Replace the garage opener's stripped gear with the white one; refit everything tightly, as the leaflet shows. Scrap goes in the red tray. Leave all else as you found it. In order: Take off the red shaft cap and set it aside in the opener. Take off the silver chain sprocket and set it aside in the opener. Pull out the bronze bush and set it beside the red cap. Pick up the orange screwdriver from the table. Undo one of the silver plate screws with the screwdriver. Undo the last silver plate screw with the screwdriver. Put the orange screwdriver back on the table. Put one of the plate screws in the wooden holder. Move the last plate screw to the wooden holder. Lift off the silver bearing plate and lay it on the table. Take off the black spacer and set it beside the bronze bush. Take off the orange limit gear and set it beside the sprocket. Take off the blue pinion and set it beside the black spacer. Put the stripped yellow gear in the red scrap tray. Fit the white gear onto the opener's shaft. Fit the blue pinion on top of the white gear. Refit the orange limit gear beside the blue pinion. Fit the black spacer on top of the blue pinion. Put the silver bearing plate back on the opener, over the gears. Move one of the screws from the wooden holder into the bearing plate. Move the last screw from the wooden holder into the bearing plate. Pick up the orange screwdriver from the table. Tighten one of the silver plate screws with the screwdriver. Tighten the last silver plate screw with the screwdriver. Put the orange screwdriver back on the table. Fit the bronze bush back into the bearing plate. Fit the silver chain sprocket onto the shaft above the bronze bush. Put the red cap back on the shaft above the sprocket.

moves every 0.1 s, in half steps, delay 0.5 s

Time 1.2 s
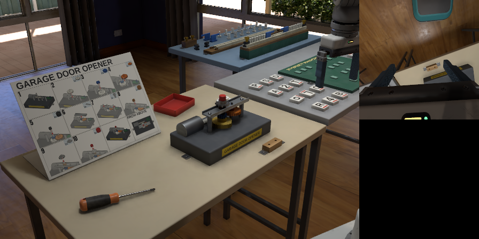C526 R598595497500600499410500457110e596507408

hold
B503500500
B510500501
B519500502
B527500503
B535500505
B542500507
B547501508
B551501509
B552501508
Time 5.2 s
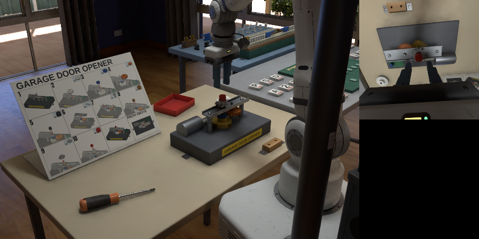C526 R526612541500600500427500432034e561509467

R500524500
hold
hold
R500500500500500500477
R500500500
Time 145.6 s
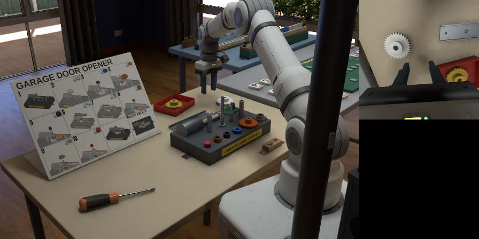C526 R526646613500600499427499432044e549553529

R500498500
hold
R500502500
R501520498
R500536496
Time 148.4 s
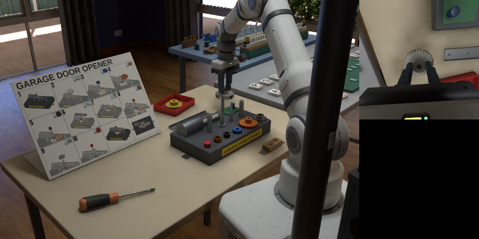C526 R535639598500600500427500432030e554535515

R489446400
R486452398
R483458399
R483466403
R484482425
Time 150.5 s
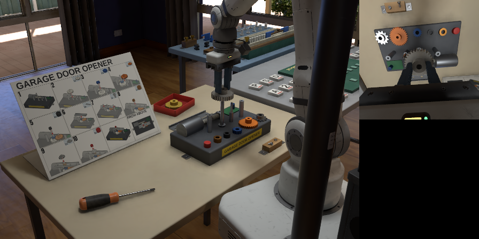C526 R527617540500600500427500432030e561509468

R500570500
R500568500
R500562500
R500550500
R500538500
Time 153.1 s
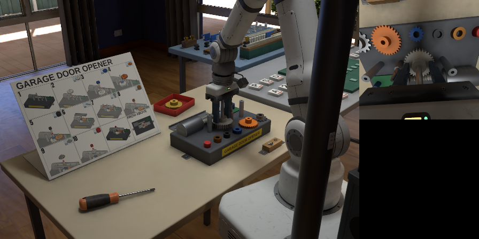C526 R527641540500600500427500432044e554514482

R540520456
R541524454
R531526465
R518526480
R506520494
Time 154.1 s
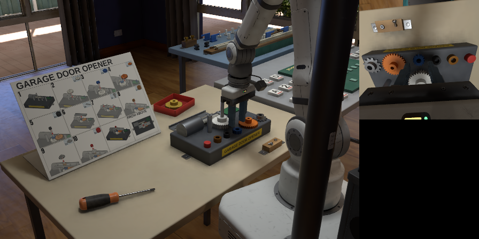C526 R538641528500600500427500432040e560511473

R501522498
R501526498
R502524501
R502514501
hold
hold
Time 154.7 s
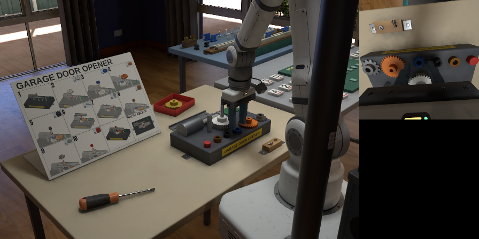C526 R538643528500600500427500432040e559511475

R500500500503500499478
hold
R497500501500500500500
hold
R500500500
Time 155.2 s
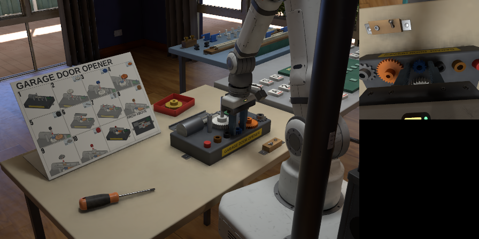C526 R538647528500600500427500432040e558512478

hold
hold
hold
R500488500
R499472502
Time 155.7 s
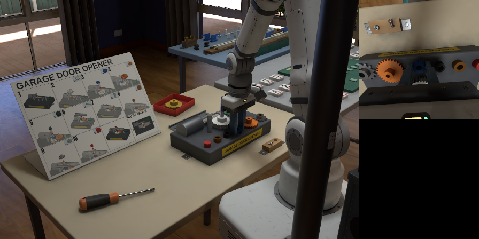C526 R538647528500600500427500432027e558512478

R492442507
R484418516
R477406524
R475408529
R470422534
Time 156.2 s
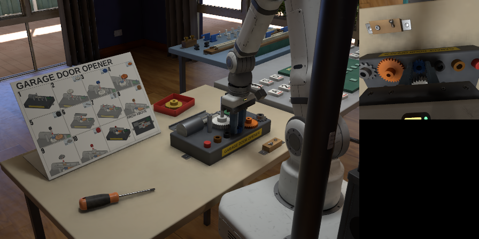C526 R538644528500600500427500432027e559511475

R466440536
R469472531
R477498521
R489506512
hold
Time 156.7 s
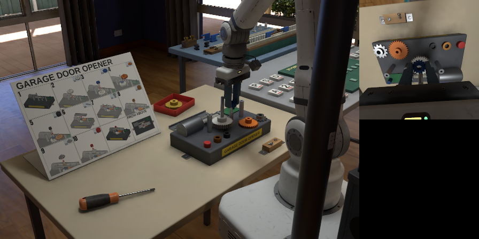C526 R532622535500600500427501432027e562509465

hold
hold
R500504500
R500508500
R500514500
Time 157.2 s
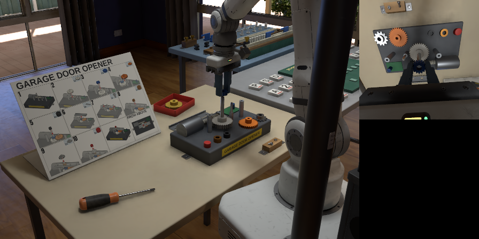C526 R527619540500600500427500432027e560510469

R500516500
R500526500
R501538498
R501552498
R501560498
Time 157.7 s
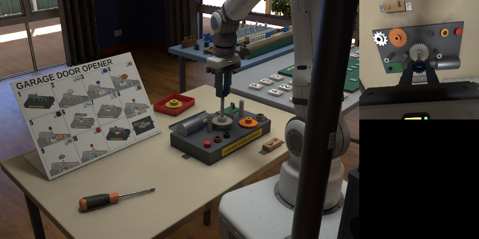C526 R527620540500600500427500432027e560510470

R500558500
R500554500
R501544498
R501532498
R500520500
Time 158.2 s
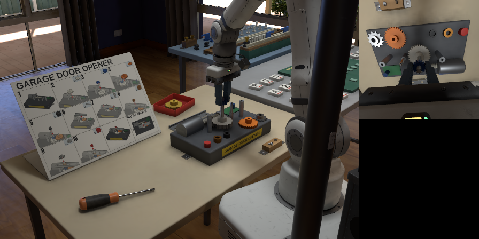C526 R527630540500600501427500432027e557511475

hold
hold
hold
R501516498
R501524498
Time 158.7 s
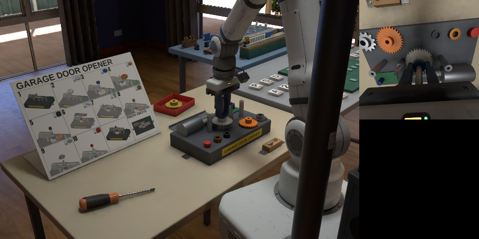C526 R527638540500600501427500432027e555513480

R500520500
hold
R502520501
hold
R502518501
R500510500
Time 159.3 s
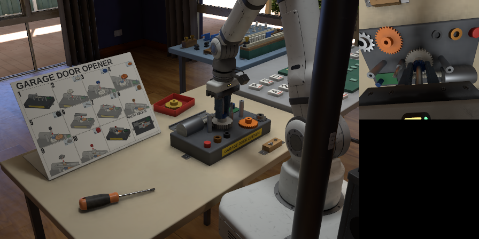C526 R527639540500600501427500432027e555514481

R501502498498500499513
R501500498
hold
R502498501
R502496501
R500484500
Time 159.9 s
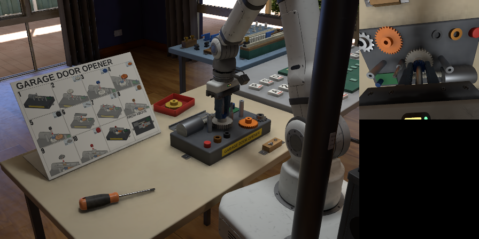C526 R527639540500600500427500432027e555514480

R501470498500500500492
R512466495
R524472493
R544496490
R561518493
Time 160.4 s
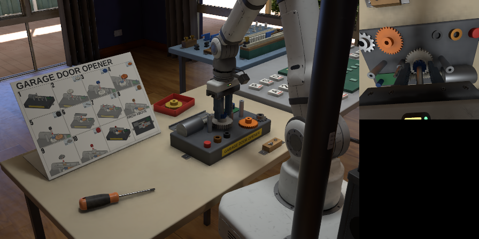C526 R527638540500600500427500432040e555513480

R572520506
R574512516
R558514516
R538520510
R517514503501500498500
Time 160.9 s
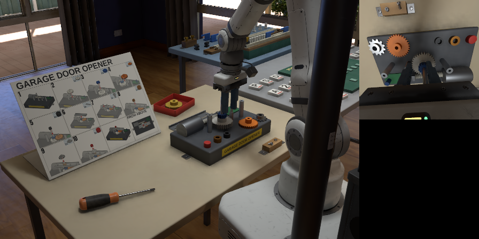C526 R536634538500600500427500432032e560511475

R504504500
R500500500
hold
R500502500
R500512500
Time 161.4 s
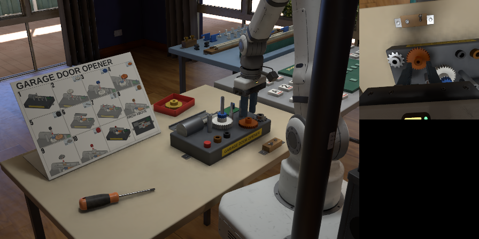C526 R549638541500600500427500432032e563512478

R500522500
R500528500
R500524500
R500514500
R500506500
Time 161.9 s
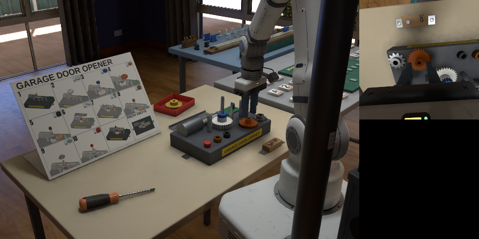C526 R549639541500600500427500432032e563512479

hold
R500500500500500500484
hold
hold
hold
